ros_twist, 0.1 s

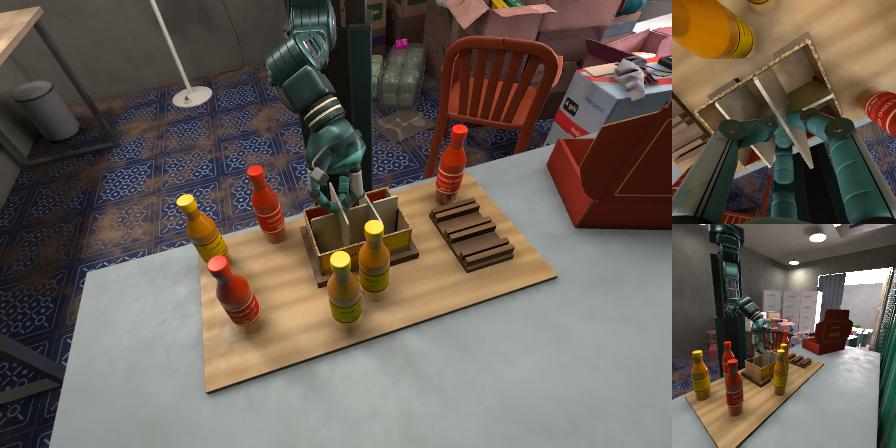R 472 71 945, 13 2 -99, -61 -78 -10, 0, tips 0 -6 151, 10 6 152, -5 3 151. Base. Camera 913 137 1398, -65 -12 -75, -8 99 -8

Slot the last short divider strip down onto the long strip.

twist: {linear: {x: 0.001, y: -0.004, z: -0.006}, angular: {x: 0.00, y: 0.00, z: 0.00}}
gripper: {position: 0.025}
thumb: {thumb_x: 0.000, thumb_y: 0.000, thumb_z: 0.000}
index: {index_x: 0.000, index_y: 0.000, index_z: 0.000}
middle: {middle_x: 0.000, middle_y: 0.000, middle_z: 0.000}
cmd_vel: {linear: {x: 0.000, y: 0.000}, angular: {z: 0.00}}
